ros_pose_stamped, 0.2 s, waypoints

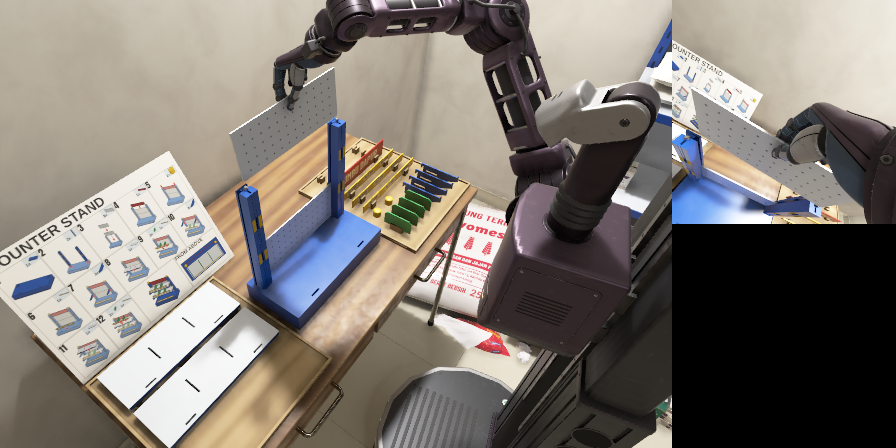R 552 -83 442, 7 20 -98, 97 -25 1, 0, tips 13 34 105, 20 46 105, 6 45 106, -8 35 48, -18 35 44. Base. Camera 172 545 873, 29 -64 -72, -91 -41 0
pose: {position: {x: 0.5525, y: -0.0830, z: 0.4418}, orientation: {x: -0.787, y: -0.608, z: -0.089, w: 0.060}}
gripper: {position: 0.0000}
thumb: {thumb_x: 0.0128, thumb_y: 0.0340, thumb_z: 0.1052}
index: {index_x: 0.0202, index_y: 0.0460, index_z: 0.1055}
middle: {middle_x: 0.0059, middle_y: 0.0452, middle_z: 0.1058}
ring: {ring_x: -0.0081, ring_y: 0.0349, ring_z: 0.0482}
little: {little_x: -0.0177, little_y: 0.0346, little_z: 0.0436}
base: {forward: 0.0000, left: 0.0000, turn_left: 0.000}

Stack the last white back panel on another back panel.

pose: {position: {x: 0.5527, y: -0.0833, z: 0.4443}, orientation: {x: -0.774, y: -0.624, z: -0.093, w: 0.058}}
thumb: {thumb_x: 0.0135, thumb_y: 0.0439, thumb_z: 0.1021}
index: {index_x: 0.0192, index_y: 0.0417, index_z: 0.1035}
middle: {middle_x: 0.0052, middle_y: 0.0396, middle_z: 0.1031}
ring: {ring_x: -0.0082, ring_y: 0.0351, ring_z: 0.0480}
little: {little_x: -0.0174, little_y: 0.0346, little_z: 0.0436}
